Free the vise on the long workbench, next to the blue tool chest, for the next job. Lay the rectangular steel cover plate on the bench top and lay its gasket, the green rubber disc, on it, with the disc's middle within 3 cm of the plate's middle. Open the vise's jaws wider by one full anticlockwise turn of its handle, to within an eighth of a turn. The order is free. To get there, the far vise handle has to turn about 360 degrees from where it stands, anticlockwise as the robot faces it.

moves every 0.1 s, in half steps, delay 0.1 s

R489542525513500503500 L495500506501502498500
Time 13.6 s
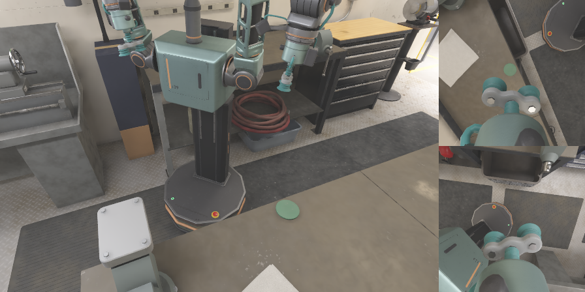C540 R442561424512598487428500430040e405522520 L540572393485599492529512595040e520520480

L479496500501502498500
L467508493499496502500
L445520482498486506500
L424526472498478509500
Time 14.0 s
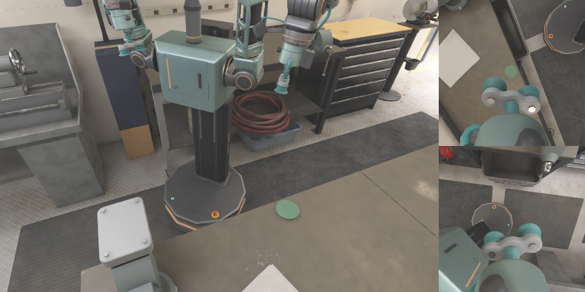C540 R441563424512599490427502431040e404522520 L536573391485599492527512596040e518520479

L409532464495472512500
L402538461494468513500
L396538458493468515500
L395538457493468515500
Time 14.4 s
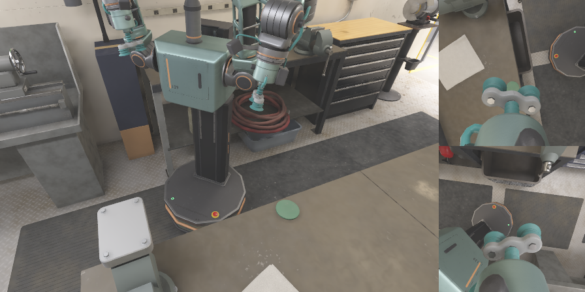C540 R441563425512599490427502431040e404522520 L518580383479597485504516599040e512521477

L395536457493468515500e510538387
L397536457493466515500
L397538457493466515500
L395538457493468515500
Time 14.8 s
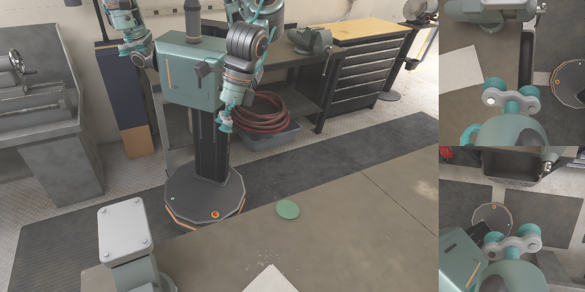C540 R441563424512599490427502431040e405522520 L499588373475594476479519596040e504524472

L395536457493468515500
L393534458494468516500
L395536460494466516500
L396538458493466515500
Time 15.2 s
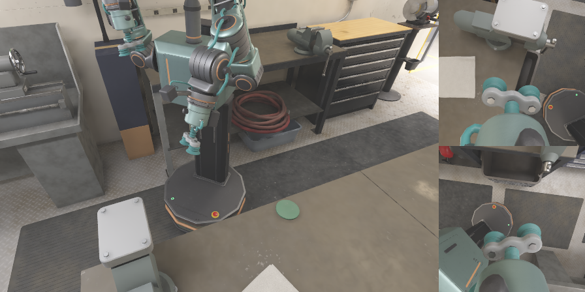C540 R441563424512599490427502431040e405522520 L479596363473590466455519587040e496528467

L395538457493466515500e511558383
L395536457493468515500e525558379
L403532459494468516500e528562379
L415530464494472513500e520568385
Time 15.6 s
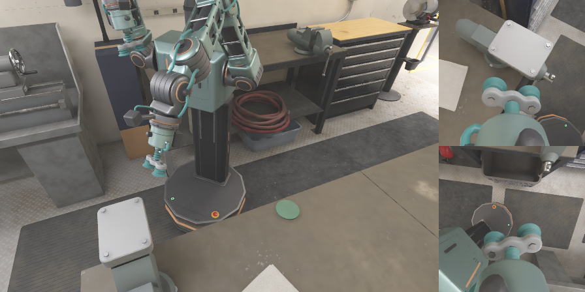C540 R440563425512599490427502431040e405522520 L458605353475586457434518573040e490533459

L434522475494478510500e519566395
L455514488496486507500e521558408
L474504499
hold
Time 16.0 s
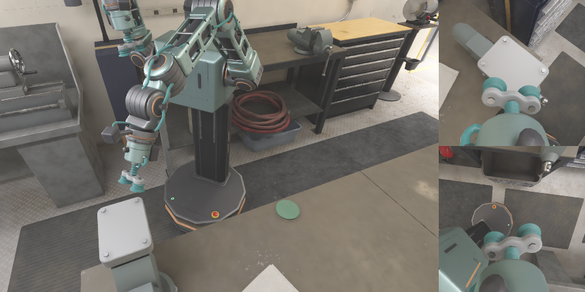C540 R440563424512599490427502431040e405522520 L448609347476584451424515563040e489539452

L492498506499500502500
hold
hold
hold
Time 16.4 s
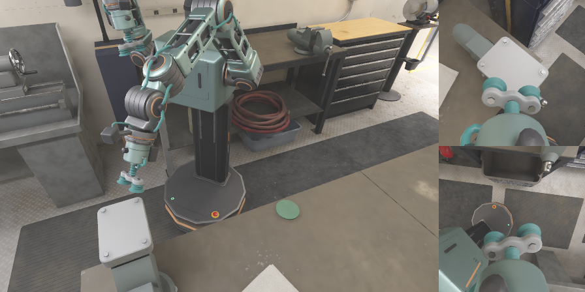C540 R441563424512599490427502431040e405522520 L448610347476583450423515562040e488539451

L491496508
L489496509
L488496511
L488496511
hold
